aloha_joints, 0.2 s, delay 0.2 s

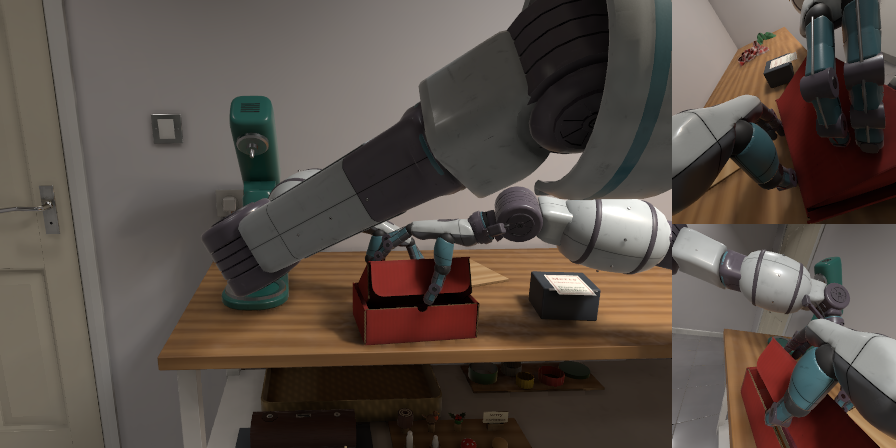R joints 56 20 -75 109 35 -39 35, 498 292 127, 0 48 -88, 53 75 41, 107, tips 20 -5 153, 30 125 154, 6 121 155. L joints 48 49 -41 85 95 -81 -57, 627 296 66, -16 -3 -99, -17 99 0, 69, tips 21 -16 154, 29 -104 155, 6 -107 154. Torso joints 563. Base. Camera -494 439 506, 97 -1 -26, -1 -100 -1
[0.835, 0.849, -0.720, 1.484, 1.661, -1.413, -0.997, 0.58, 0.021, -0.016, 0.154, 0.029, -0.104, 0.155, 0.006, -0.107, 0.154, 0.977, 0.341, -1.314, 1.907, 0.617, -0.683, 0.609, 0.90, 0.020, -0.005, 0.153, 0.030, 0.125, 0.154, 0.006, 0.121, 0.155, 0.563, 0.000, 0.000, 0.000]

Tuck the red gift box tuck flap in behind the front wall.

[0.836, 0.849, -0.720, 1.485, 1.661, -1.415, -1.001, 0.68, 0.022, -0.008, 0.154, 0.030, -0.109, 0.155, 0.006, -0.109, 0.155, 1.011, 0.308, -1.322, 1.903, 0.590, -0.804, 0.627, 0.78, 0.018, -0.001, 0.154, 0.030, 0.118, 0.155, 0.006, 0.121, 0.155, 0.563, 0.000, 0.000, 0.000]
